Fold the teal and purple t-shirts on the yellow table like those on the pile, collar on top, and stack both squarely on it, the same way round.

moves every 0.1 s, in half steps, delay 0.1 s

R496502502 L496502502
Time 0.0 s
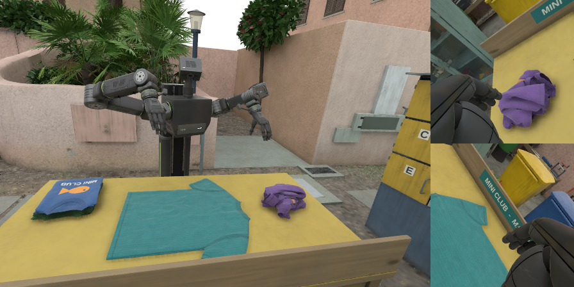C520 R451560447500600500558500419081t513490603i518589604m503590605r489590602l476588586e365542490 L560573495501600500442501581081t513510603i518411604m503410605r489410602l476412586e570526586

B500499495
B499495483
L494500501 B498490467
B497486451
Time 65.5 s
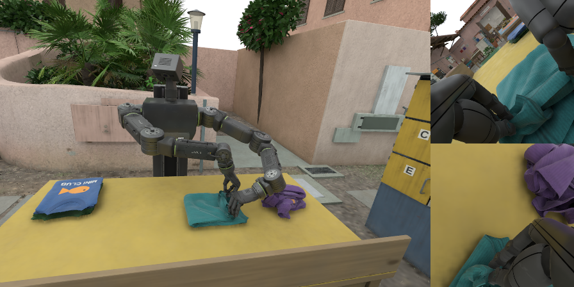C520 R525629451469595496594531512000t512532604i519543606m503540606r489538602l477540592e441574458 L529629419467594491591534523000t514463604i518453607m503459605r489462602l477460592e563581503

hold
hold
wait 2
R496498505499500494500 L496500505501500496500
R501500506500500490500 L497502503501500493500
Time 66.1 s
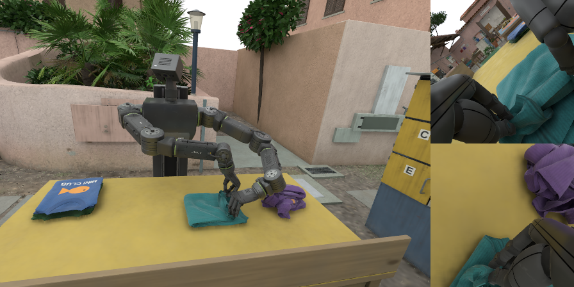C520 R525629451469595496594531512000t512532604i519543606m503540606r489538602l477540592e441574458 L529629419467594491591534524000t514463604i518453607m503459605r489462602l477460592e563581503

R503502505501500486500 L497502503502502488500
R503502505502500481500 L497502503503502487500
R505502507502500481500 L496502505504500485500
R504502508501500483500i495472483 L496500505503500487500
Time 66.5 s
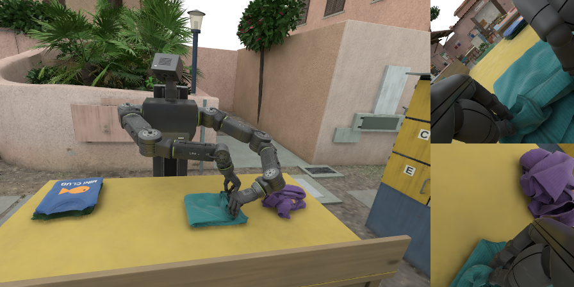C520 R527629451478597497597522512000t512532604i519543606m503540606r489538602l477540592e439576456 L529630419473596493593528523000t514463604i518453607m503459605r489462602l477460592e563580502

hold
R498500506501500493500
hold
hold
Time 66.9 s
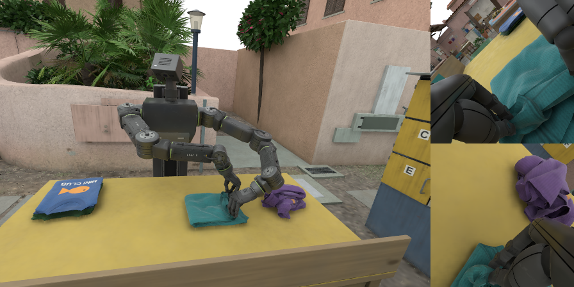C520 R527630452483598498598518512000t512532604i519543606m503540606r489538602l477540592e437577455 L529630419476597494594525524000t514463604i518453607m503459605r489462602l477460592e563579502

hold
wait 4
R496498505498500499500t507540473i495474484m502487491l499501500 L499500504501500496500t505461472i497527485m502511493r500499500l499499500
R499498504498500496500t504527486i498487493m501497496r499508501l498506501 L499500504502500494500t502476485i498516492m501502497r499492501l498493501
R501498506499500494500t501501498i499507499m500511499r499516501l497518501 L502500504502500491500t499503498i499495499m500487500r498483501l498484501
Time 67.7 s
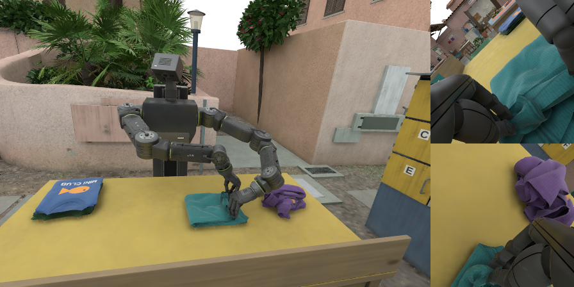C520 R528630452483599498598517512000t512532604i518543606m503541606r489540603l476541592e437577455 L530630419477597494594523524000t514463604i517452606m502458605r489460602l476459592e563579502

R501500506501500493500t500484501i500518500m500519500r500522500l499520500 L502500504503500490500t499519501i501484500m500481501r500481501l499478500
R501500506500500490500t501481501i502519499m501517499r501514499l501519499 L503500505502500488500t498524501i503486499m501482501r500483500l501485499
R502500507500500490500t500482501m501515499r501508499l503507499 L503500505503500487500t498522501i502488498m501484500r502490499
R502498507500500490500t500493500i500506499m500507499r501505499l502505499 L505500507503500487500t500509500i500496499m501494500l501495499
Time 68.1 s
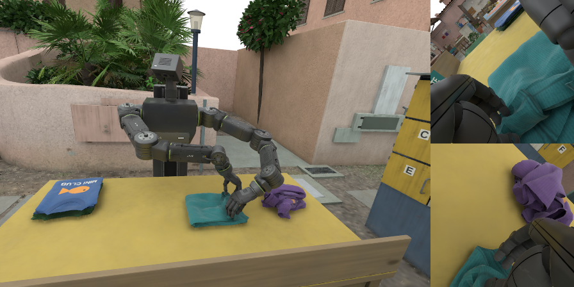C520 R529630452487599498598513513027t513519604i518560605m503558605r489559602l476561592e436578455 L530630419482598496595519524028t513480604i518439606m503441605r488440603l476440592e563578501

R502498507500500490500t500499500i499500500m500503500r500504500 L505500507503500487500t500501500i500499500m500499500
R502498507500500490500 L505500507503500487500i500501501
R502500507500500490500 L503500505503498487500
R501500506500500490500i500499500 L503500505502498488500i500501500
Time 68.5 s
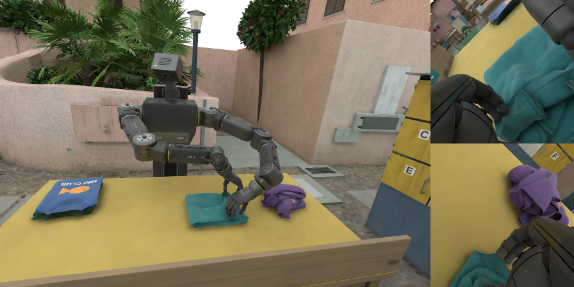C520 R530630452493600499599507513034t513516604i517563605m503563605r490563602l477564592e435579455 L532630419489599498596512524035t512484604i518437605m503437605r490438602l476436592e563577501

R501500506 L502498504500500490500
L501498506
hold
hold
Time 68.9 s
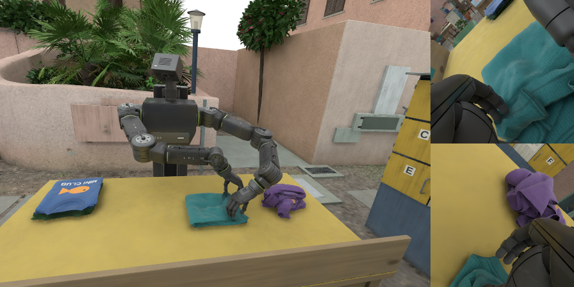C520 R531630452496600499599504513034t513516604i517562605m503563605r489563602l477564592e434580454 L533630419493600498597507524034t512484604i518437605m503438605r490438602l476436592e563576501

hold
hold
hold
R493498502 L496500505
L495500503
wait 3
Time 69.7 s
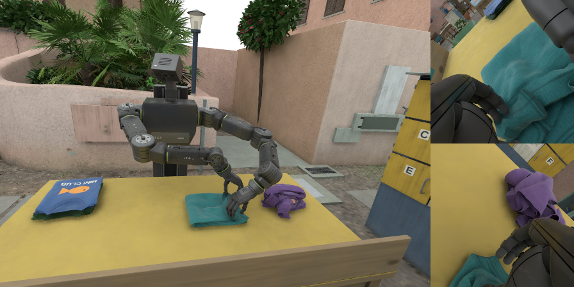C520 R531630452496600499599504513034t513516604i517562605m503563605r489563602l477564592e434580454 L532630419494600498597507524034t512484604i518437605m503438605r490438602l476436592e563576501

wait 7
R493500505501502496500 L496500505501500496500
R493502505501502493500 L496500505502500494500
R493502505500500490500 L496500505503498490500
R495502506502500488500 L499500504503498487500
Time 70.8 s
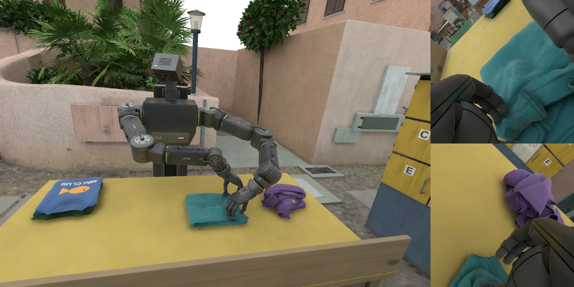C520 R531630452499600500599501512034t513516604i517562605m503563605r489563602l477564592e433581454 L532630419495600499597505524034t512484604i518438605m503438605r490438602l476436592e563575501

R496502505502500488500 L499500504503498484500
R498504506501500486500 L501500506503500484500
R499504507501500486500 L502502507503500484500
R502502507501500486500 L505502507504500485500
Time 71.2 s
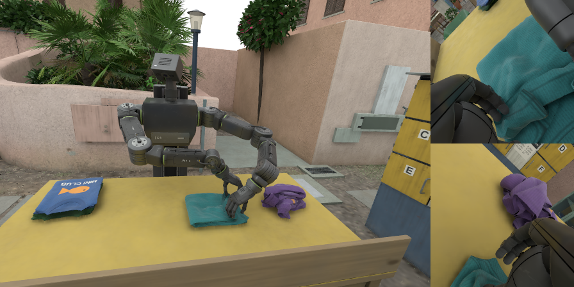C520 R531631452506600501599493513034t513516604i517562605m503563605r489563602l477564592e430584453 L533630420504600501597496525034t512484604i518437605m503438605r490438602l476436592e563574500

R511502509502502488500 L516502508
R521500512 L529500511502500491500
R533500514499500494500 L546502517e483500473
R540500515 L557500519
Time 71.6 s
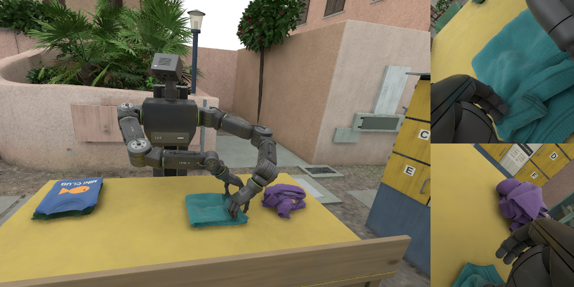C520 R535631453512599502599488512034t513516604i517562605m503563605r489563602l477564592e431586454 L537630421509600502596491525034t512484604i518438605m503438605r490438602l476436592e563573500

R538500516499500494500 L558500517
R533498514 L553498515501500498500
R522494511 L540494515
R512486510 L528488513
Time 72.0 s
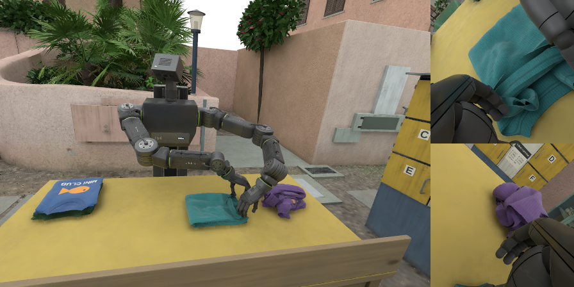C520 R541631455514599502598486512034t513516604i517562605m503563605r489563602l477564592e437586458 L546630422509600503596490525034t512484604i518438605m503438605r490438602l476436592e565572502

R504474508 L518478510500500497500
R499462507e516480506 L514466509e479484459
R498454506e514468501 L508458506e482474459
R496450505e514460499 L506452505e480468458
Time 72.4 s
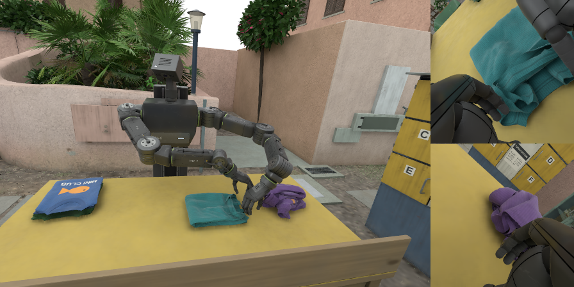C520 R542627455514599502598486512034t513516604i517562605m503563605r489563602l477564592e438584458 L549627423510599503596490525034t512484604i518438605m503438605r490438602l476436592e565570503

R496452505e513464500 L503454505e480476458
R496456505 L501458506e477478455
R495468506 L501470506
R495482506
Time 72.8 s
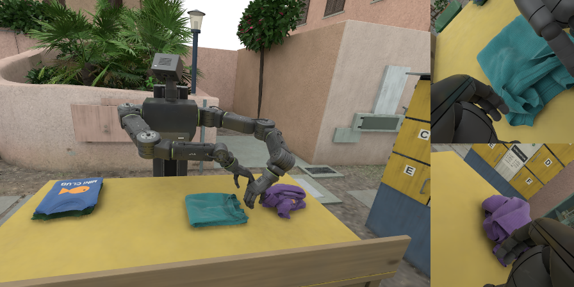C520 R543620455514599502598486512034t513516604i517562605m503563605r489563602l477564592e438577456 L550620423510599503596489525034t512484604i518438605m503438605r490438602l476436592e566564504

hold
hold
hold
R473494504499508502500 L491500508
R451488503499514502500 L484498510501498498500
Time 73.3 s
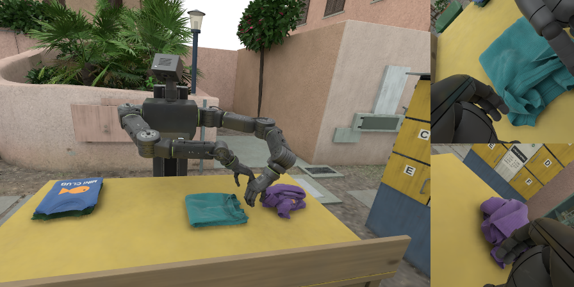C520 R543619455514599502598486512034t513516604i517562605m503563605r489563602l477564592e438576456 L550619423510599503596489525034t512484604i518438605m503438605r490438602l476436592e566563504

R428482503500522503500 L477498512501498496500
R416480501499526504500 L473496511501496496500
R409478500501530506500e428482461 L470496511502496494500
R403478501501534506500e424478463 L469498513502496494500
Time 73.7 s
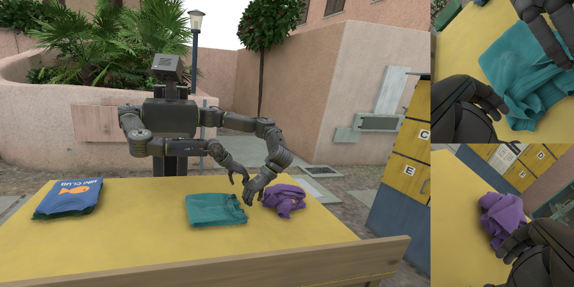C520 R535616455513599501599487503034t513516604i517562605m503563605r489563602l477564592e430574450 L548618424512599503596488526034t512484604i518438605m503438605r490438602l476436592e566562505

R399478500501538508500 L467498514502496494500
R398480498501540508500 L466500513501496493500
R400482498501542508500 L463500513501496493500
R403486498501542508500 L462500515502496494500
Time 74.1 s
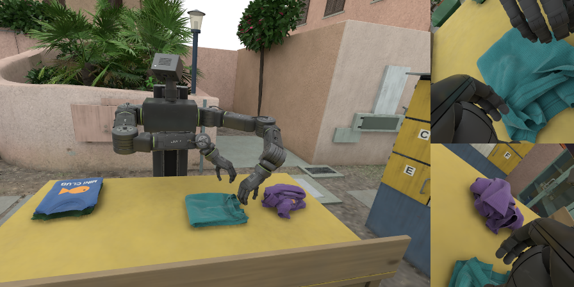C520 R520613454510599498598490483034t513516604i517562605m503563605r489563602l477564592e418569445 L543618425514599505595485528034t512484604i518438605m503438605r490438602l476436592e567561505

R406488498502544507500 L458502517501496496500
R410490496504546508500 L453506519501496496500
R414492497504548508500e452492492 L451510519502496494500
R419492495504548508500e457480493 L448514519502496494500
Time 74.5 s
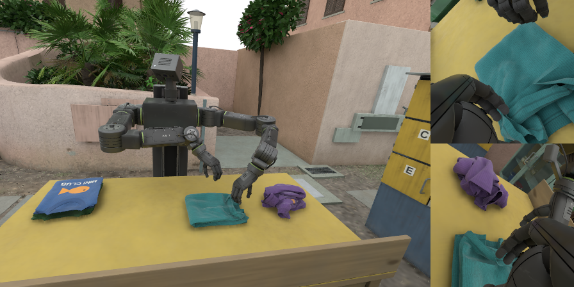C520 R504610452507600497590493458034t513516604i517562605m503563605r489563602l477564592e406567442 L536618428518598506594481530034t512484604i518438605m503438605r490438602l476436592e567561506

R423494496502548507500e460464492 L448516519502496494500
R426496496503548505500e464452496 L449518518501496496500
R429496495503548505500e468450497 L456520516501496496500e475508458
R431498495505548507500e472450500 L463520513501496496500
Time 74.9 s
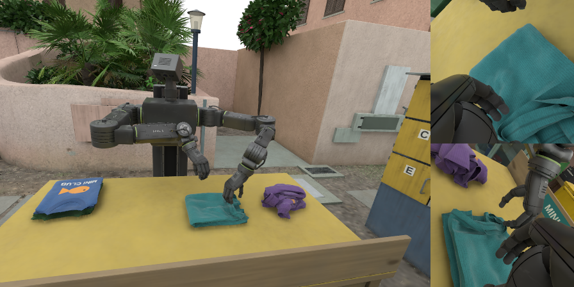C520 R493609451504600498579496438034t513516604i517562605m503563605r489563602l477564592e402562441 L530621430520598507592478531034t512484604i518438605m503438605r490438602l476436592e567561505

R434498492503548505500e475448502 L474520510501496496500
R435500493503546505500e478448505 L480520509
R441500493502544504500e484450507 L486522507
R445500494500542503500e484454507 L492522506
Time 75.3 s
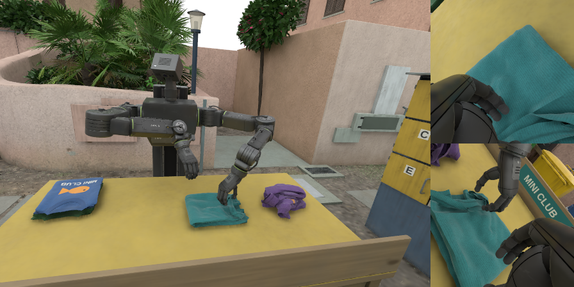C520 R482609449501600499558499419034t513516604i517562605m503563605r489563602l477564592e398550442 L525624431522597508591476533034t512484604i518438605m503438605r490438602l476436592e566561504

R450502495500542503500e486456507 L493522505
R453502495499538502500e490458510 L496520505
R457500496499536502500e494458511 L496520505
R461500497499534502500e498460512 L496520505
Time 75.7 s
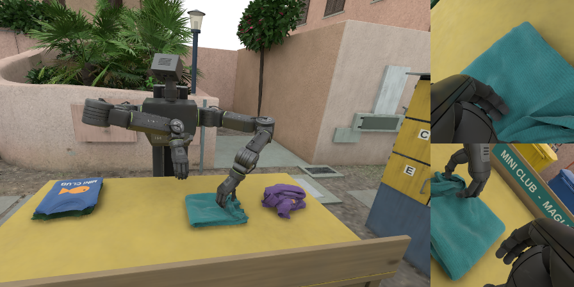C520 R474609448500600499539499408034t513516604i517562605m503563605r489563602l477564592e397542444 L524627431522597508591476533034t512484604i518438605m503438605r490438602l476436592e566562503

R467500496502530501500e497468510 L496518505
R471500497500526500500e496478507 L496516505
R480502499e493492502
R487502503500510500500
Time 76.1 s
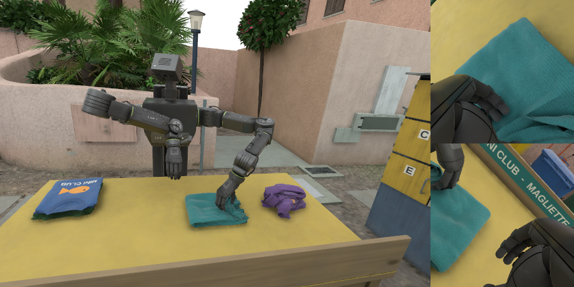C520 R469608446500600499524499403034t513516604i517562605m503563605r489563602l477564592e398535446 L524630431522597508591476533034t512484604i518438605m503438605r490438602l476436592e566563503

hold
L499502504
hold
hold
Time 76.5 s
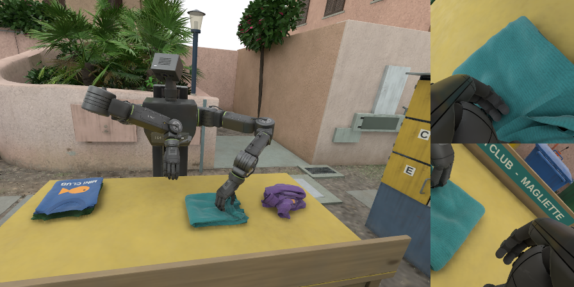C520 R468609446500600499521499402034t513516604i517562605m503563605r489563602l477564592e398535446 L524631431522597508591476533034t512484604i518438605m503438605r490438602l476436592e566563503

hold
hold
R501502506
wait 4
L505500507
L512500507501500498500
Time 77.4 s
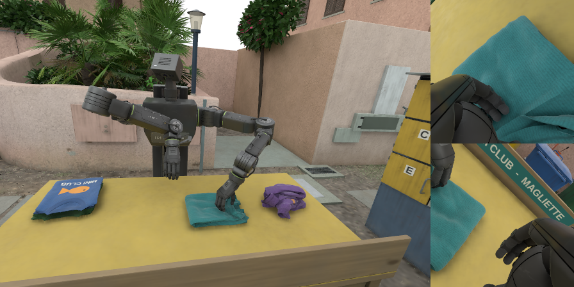C520 R468609446500600499521499402034t513516604i517562605m503563605r489563602l477564592e398535446 L524631431522597508591476533034t512484604i518438605m503438605r490438602l476436592e566563503

L524500509
L528500510
L532500511
L535500511
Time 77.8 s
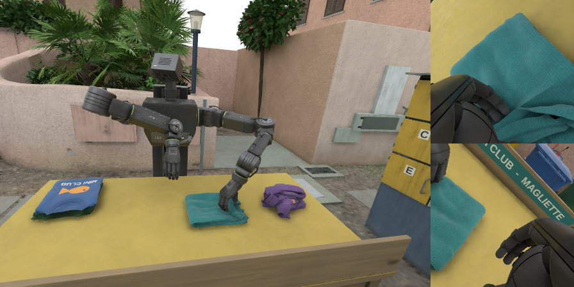C520 R468609446500600499521499402034t513516604i517562605m503563605r489563602l477564592e398535446 L528631432522597509591476533034t512484604i518438605m503438605r490438602l476436592e567564505

L539500512
L544500513
L547500515500498500500
L551500516
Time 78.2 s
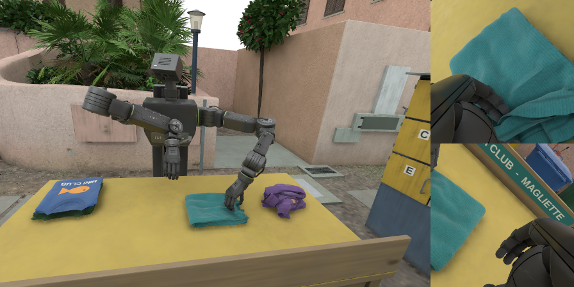C520 R468609446500600499521499402034t513516604i517562605m503563605r489563602l477564592e398535446 L534631433522597509591476533034t512484604i518438605m503438605r490438602l476436592e568564508

L554500516499500502500
L554500516499500502500
L550502515497500503500
L543502514
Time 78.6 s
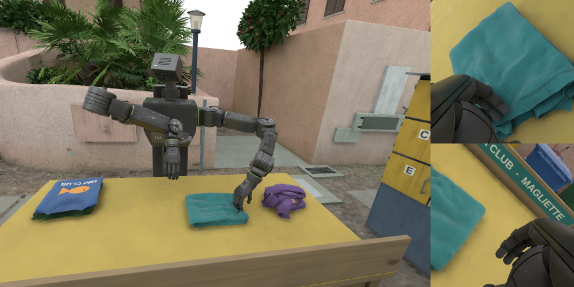C520 R468609446500600499521499402034t513516604i517562605m503563605r489563602l477564592e398535446 L544631435521597508591478534034t512484604i518438605m503438605r490438602l476436592e570565513

L534496512499500504500
L525488510498500506500e490502468
L519478508498500506500
L515468507498500506500
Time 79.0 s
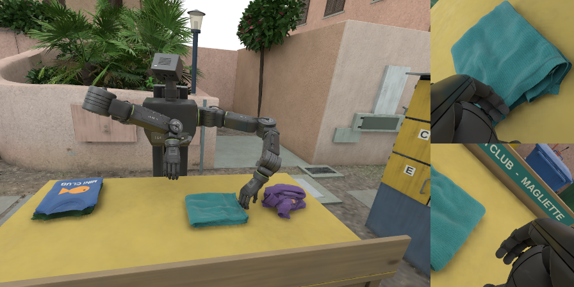C520 R468609446500600499521499402034t513516604i517562605m503563605r489563602l477564592e398535446 L549629436518598507592481534034t512484604i518438605m503438605r490438602l476436592e571564516

L511462506498500506500
L508458506498500506500
L505458507
L503462505499500504500
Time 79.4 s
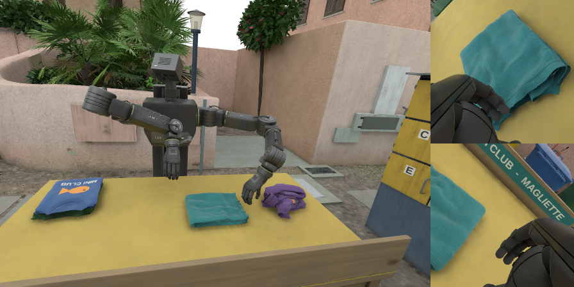C520 R468609446500600499521499402034t513516604i517562605m503563605r489563602l477564592e398535446 L550624437515599505593484534034t512484604i518438605m503438605r490438602l476436592e571563517

L501472506
hold
hold
hold
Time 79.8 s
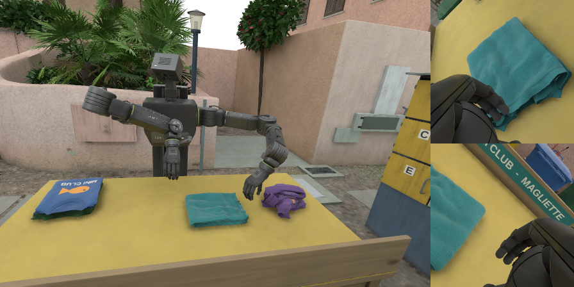C520 R468609446500600499521499402034t513516604i517562605m503563605r489563602l477564592e398535446 L551620437513599505593486534034t512484604i518438605m503438605r490438602l476436592e571562518

hold
R499500507
R499492507 L497492503e488496459
R498478506e493490496 L497478503e486480457
R499460504e493472496 L497458503e486464457
R499442504e490458497 L496440505e488452459
